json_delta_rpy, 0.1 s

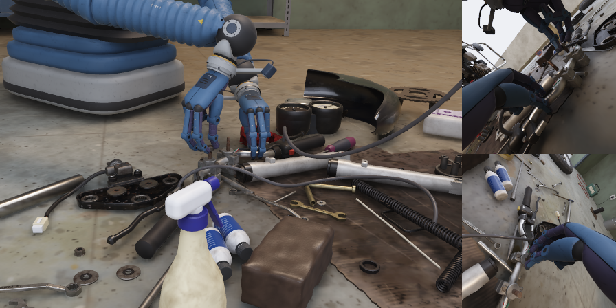R 748 -360 91, -2 10 -99, -22 -97 -10, 17, tips 15 24 145, 24 56 142, 6 56 141, -9 36 58. L 778 -217 34, 33 -30 -90, -66 60 -44, 19, tips 14 -25 144, 23 -59 143, 6 -58 143, -9 -35 58. Camera 1292 -1134 442, -50 79 -37, 84 54 3

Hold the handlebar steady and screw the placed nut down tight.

{"right": {"position": {"x": -0.2, "y": 0.5, "z": 0.1}, "rotation": {"roll": 0.4, "pitch": -0.1, "yaw": 12.6}, "grip": 0.17}, "left": {"position": {"x": -0.5, "y": -0.2, "z": -0.1}, "grip": 0.03}}
